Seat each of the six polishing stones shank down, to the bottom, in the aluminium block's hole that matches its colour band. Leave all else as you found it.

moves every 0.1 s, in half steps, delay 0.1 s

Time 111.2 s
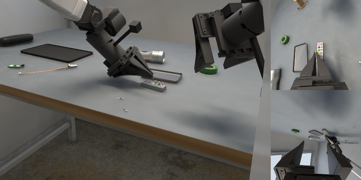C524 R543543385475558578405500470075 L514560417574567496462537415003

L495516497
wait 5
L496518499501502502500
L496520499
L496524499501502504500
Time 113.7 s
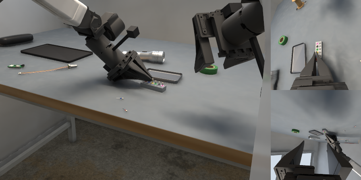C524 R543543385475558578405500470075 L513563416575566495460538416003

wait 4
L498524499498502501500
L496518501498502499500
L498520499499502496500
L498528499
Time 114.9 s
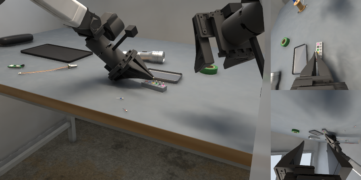C524 R543543385475558578405500470075 L514562417577563494460540418003

hold
hold
hold
L498532499
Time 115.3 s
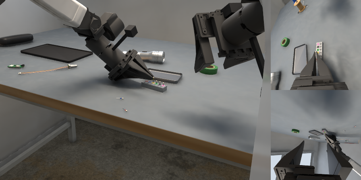C524 R543543385475558578405500470075 L514562417577563494460540418003

L499524498497498503500
L498528501
L496534501
L496540499
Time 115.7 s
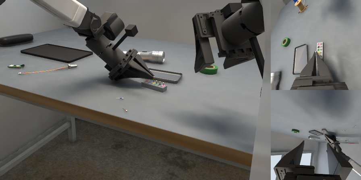C524 R543543385475558578405500470075 L515561417578563494461541417003

L496544495498498507500
hold
hold
hold
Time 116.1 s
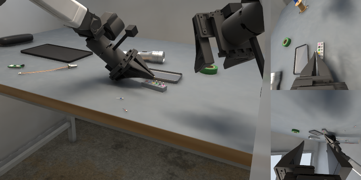C524 R543543385475558578405500470075 L515561417578562494461541418003

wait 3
L497510497495498504500
L499486496494498500500
L498502492490500503500
L497522488491500505500
L497524488491500505500
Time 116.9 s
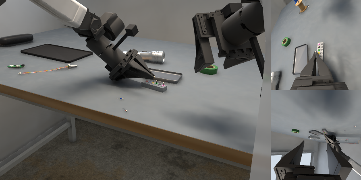C524 R543543385475558578405500470075 L515561417578563493461539416003

hold
L495524491
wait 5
L496502495495500504500
L498488499496500501500
L496504495495500504500
L497524490493500504500
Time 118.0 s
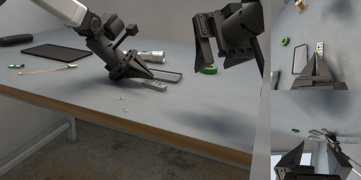C524 R543543385475558578405500470075 L514561417577563493461538416003

L495526495
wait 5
L499502498502502501500
L501486504508504498500
L499502502504502501500
L499522496499502502500
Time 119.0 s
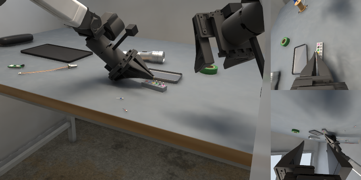C524 R543543385475558578405500470075 L514561417577563493461539417003

L496526501
L499524496
hold
hold
